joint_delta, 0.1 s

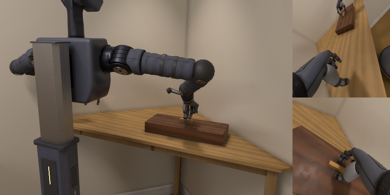R joints 54 83 -81 111 41 -37 59, 485 -410 92, 4 4 -100, 100 -8 3, 41, tips 14 19 124, 23 75 125, 6 75 125, -10 40 66, -21 39 60. L joints 49 69 -67 123 77 -48 -13, 414 193 129, 0 0 -100, -47 89 1, 40, tips 15 -9 125, 15 -84 125, 7 -43 74, -10 -40 66, -21 -39 60. Torso joints 747. Base. Camera -895 -743 550, 89 38 -24, 40 -92 1

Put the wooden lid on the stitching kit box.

R516519513522536481474503t500498500i500502500m501502500r500500500l500500500 L500500500500500500500499t500500500i500500500m500500500r500500500l500500500 B500500500
